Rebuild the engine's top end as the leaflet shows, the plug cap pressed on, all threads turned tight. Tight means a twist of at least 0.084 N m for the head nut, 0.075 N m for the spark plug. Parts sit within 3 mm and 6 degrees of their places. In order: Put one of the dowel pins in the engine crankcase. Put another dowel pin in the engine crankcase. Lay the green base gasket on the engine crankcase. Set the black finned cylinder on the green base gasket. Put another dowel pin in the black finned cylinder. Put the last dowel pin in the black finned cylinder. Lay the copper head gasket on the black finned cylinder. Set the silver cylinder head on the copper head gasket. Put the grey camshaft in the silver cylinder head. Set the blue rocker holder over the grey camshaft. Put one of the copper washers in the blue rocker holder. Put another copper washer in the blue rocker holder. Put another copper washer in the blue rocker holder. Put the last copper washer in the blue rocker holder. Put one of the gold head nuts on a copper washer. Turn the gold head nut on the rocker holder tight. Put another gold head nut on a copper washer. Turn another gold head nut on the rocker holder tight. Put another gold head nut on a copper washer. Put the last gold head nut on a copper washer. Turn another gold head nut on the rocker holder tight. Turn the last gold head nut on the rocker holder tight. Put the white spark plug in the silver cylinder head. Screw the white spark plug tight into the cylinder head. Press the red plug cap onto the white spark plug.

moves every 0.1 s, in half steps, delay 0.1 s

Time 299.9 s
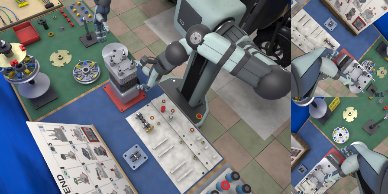C561 R463655404529548417454583532081t513489603i518589604m504589605r490590602e481603500 L498656359432549554484417554081t512510603i518412605m503411605r489410602e587612325

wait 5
R501494503 L501494503
R501482503e496490499 L501482503e494488498
R502468501e494472498 L501468503e494472498
R502456501e497458497 L504456501e496458499
R503446503e501452496 L504446501e497452501
R503446503e501454498 L501446503e497452503
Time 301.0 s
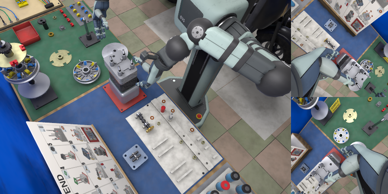C561 R463649404529548417454583532081t513489603i518589604m504589605r490590602e481598500 L498650359432549554484417554081t512510603i518412605m503411605r489410602e586606324

R501452503e501456496 L501452503e497454503
R500460500e499460497 L501458503e497458501
R502460501e499460497 L502458501e496460499
R502458501e499460497 L502458501e496460499
R501458503e499460497 L502458501e497458501
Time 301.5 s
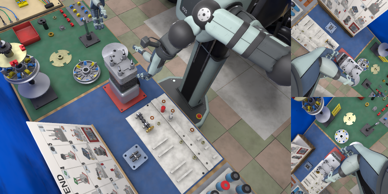C561 R463636404529548417454583532081t513489603i518589604m504589605r490590602e481586500 L498637359432549554484417554081t512510603i518412605m503411605r489410602e586594325

R503464503e496462499 L503464503e496460499
R503474503e494468498 L503474503e495468496
L501488503
hold
hold
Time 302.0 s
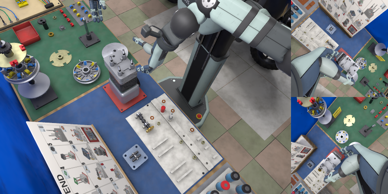C561 R463629405529548417454583532081t513489603i518589604m504589605r490590602e480577500 L498630359432549554484417554081t512510603i518412605m503411605r489410602e586586324

hold
hold
hold
hold
hold
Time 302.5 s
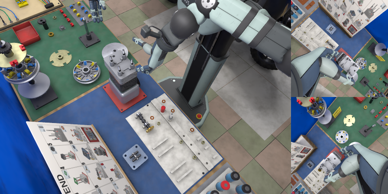C561 R463629405529548417454583532081t513489603i518589604m504589605r490590602e480577500 L498630359432549554484417554081t512510603i518412605m503411605r489410602e586586324

B500499502
B500497512
B500494529
B500490544
B500489547
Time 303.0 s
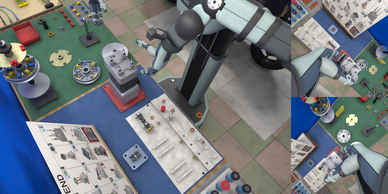C561 R464629399533548419453583529081t513489603i518589604m504589605r490590602e478577497 L502630356429549550481417553081t512510603i518412605m503411605r489410602e590586326

B500492537
B500496519
hold
hold
R502498501
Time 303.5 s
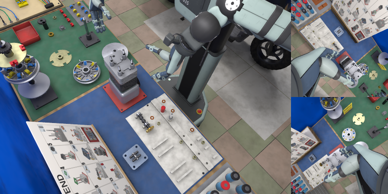C561 R467629392540548422450583525081t513489603i518589604m504589605r490590602e471577489 L509630352424549544477417551081t512510603i518412605m503411605r489410602e602586331

hold
hold
hold
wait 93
Li501499500m501500500r500513501
Lr500537494
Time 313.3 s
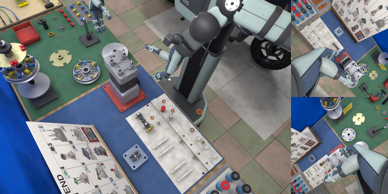C561 R467629392540548422450583525081t513489603i518589604m504589605r490590602e471577489 L509630352424549544477417551081t512510603i518412605m503411605r489411602e601586331

Li502499500m502500500r502552471
Lr502540455
Lr502518461
Lr501503480
hold
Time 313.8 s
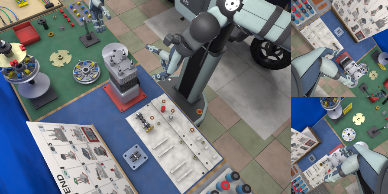C561 R467629392540548422450583525081t513489603i518589604m504589605r490590602e471577489 L509630352424549544477417551081t512510603i520411604m505411605r491466559e601586331

hold
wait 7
Rm500496500r500499501
Ri498501499m500475497r499486501
Ri496500499m500454480r500458491
Rm501456464r502447466
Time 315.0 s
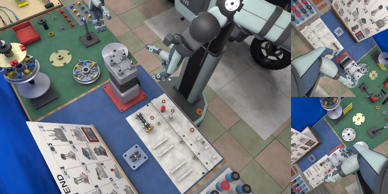C561 R467629392540548422450583525079t513489603i516588605m503573604r489581603e471577489 L509630352424549544477417551081t512510603i520411605m505411605r492466556e601586331

Ri497502499m503474462r502462457
Rr502485467
hold
Rm500499497r500499494
Rr500500496
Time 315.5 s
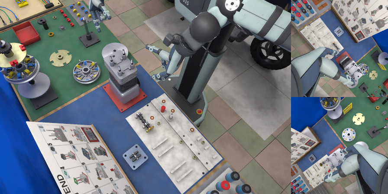C561 R467629392540548422450583525060t513489603i513588604m505537563r492533559e471577489 L509630352424549544477417551081t512510603i520411605m505411605r492466556e601586331

hold
hold
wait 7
R496500498507488508500t500506501i500499500 L499522497496516498500t500495501i500501500m500501500
R492502494515474515500t500510501i500495501 L496548491492532494500t500491501i500504501m500505500
R489506487521462520500t500512501i500492501 L495570484489544490500t500489501i500507501m500508500
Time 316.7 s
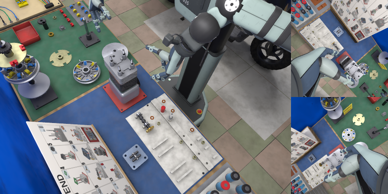C561 R467629392542550424447581525059t513491603i513587604m505536562r492533556e471576488 L509631352427550547478418553081t512509603i520412605m505411605r492466556e601587330

R486506484524456524500t500511501i500492500 L493580483488552489500t500489500i500508499m500510500
R486506484526454527500t500511500i500494499 L492584485483556489500t500489500i500506499m500511500
R487506486525452526500t500511500 L493582487480556490500t500489500m500511500
R488506489522450527500t500512500i500495499 L494578490474552489500i500504499m500511500
R488506489518450530500t500511500i500493500 L493574492469548491500t500493500i500507500m500511500
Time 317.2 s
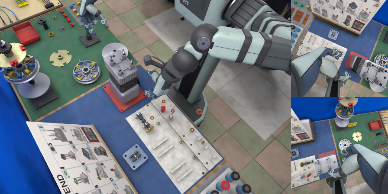C561 R463632389552574458423562515034t513508604i513574606m505536562r492533556e479568470 L508653348460563567500427568055t512492604i519425606m505425605r492466556e592591328

R488508489514450530500t500509500i500490500 L491570495463548492500t500495500i500510500m500507500e442510504
R488508489510448528500t500508500i500489500 L491568495463548494500i500511500m500505500e444514504
R488508489506446528500t500502500i500489500 L493568496462546496500t500497500i500504500m500504500e449510507
R489510487504446527500t500503500i500494500 L494566495460542499500i500504500
R489510490501446525500t499500500i500498500 L496564498457540505500t501494499i500504499m500504499r500500499
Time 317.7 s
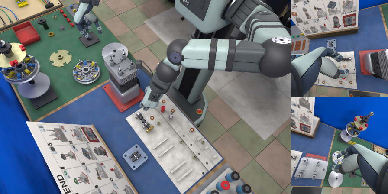C561 R459634386541591492410539480015t513521605i513560606m505536562r492533556e487565458 L506673345493584553530451582035t512485604i519437606m505437605r492466556e578593329

R489512490499446524500t500509498i501492498m500500499r500500499 L498562499456540511500t501500500i500502500m500501500
R488512489495444522500t500501500i500498500m500501500 L498558499456538515500t500501500m500499500
R488512489494444520500t500504499i500495499m500501500 L499556497458536516500t500502500
R488512489493444517500t500497501i499502501m500500501 L499558497457536518500m500499500
R487512491492442516500 L499558497457536518500
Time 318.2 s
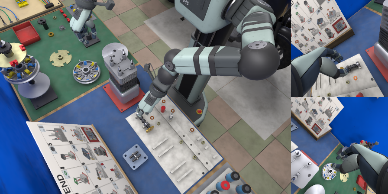C561 R455638382520598506425520436008t513525604i513554605m505537562r492533555e487565459 L506691342497598518563488577032t513483604i520439606m505438605r492466555e570598330

R487512491491442513500r500500501 L499548497463530515500
R484512492490442511500t500499500 L501536498471522512500e498544490
R485512490491442509500 L502520501483512507500
R487512491493442505500
R485512490492440503500
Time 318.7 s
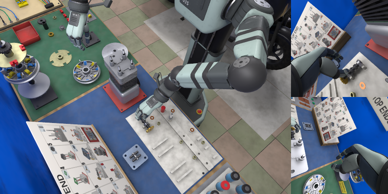C561 R450642379505600506468507406011t513523605i513556606m505537563r492533556e480569463 L505703341486599490579517559032t513483604i520438606m505438605r492466555e569608328

R484512492492440503500
R484512492494440503500
R485512490495440502500
R485512490496440500500
R485512490497442501500
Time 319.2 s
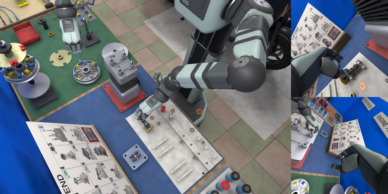C561 R445645376500600501523501403011t513523605i513556606m505537563r492533556e474579459 L505703341486599490579517559032t513483604i520438606m505438605r492466555e569608328

R487510491498450499500 L502498501
R492508494498462499500
R498504499500478500500
hold
hold
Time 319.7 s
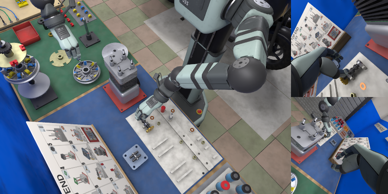C561 R442648373500600500560500420011t513523605i513556606m505537563r492533556e471592449 L505703341486599490579517559032t513483604i520438606m505438605r492466555e569608328

R503498504
hold
L499502502
L499522502
L498542504
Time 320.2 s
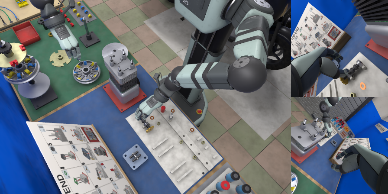C561 R442648373500600500560500420011t513523605i513556606m505537563r492533556e471592449 L505703341486599490579517559032t513483604i520438606m505438605r492466555e569608328

L498550504
L498544504
L501536503
L501526503
L503514504
